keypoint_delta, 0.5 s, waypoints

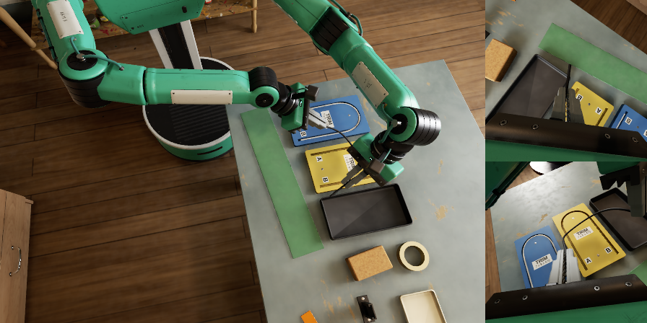R 172 721 368, 74 66 -10, -14 1 -99, 3. L 229 731 211, -39 88 -28, -59 0 81, 3. Camera 1685, -4 94 34, 100 4 0

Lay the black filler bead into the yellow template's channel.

R541562453514472549526472558 L536540510492501539474501540
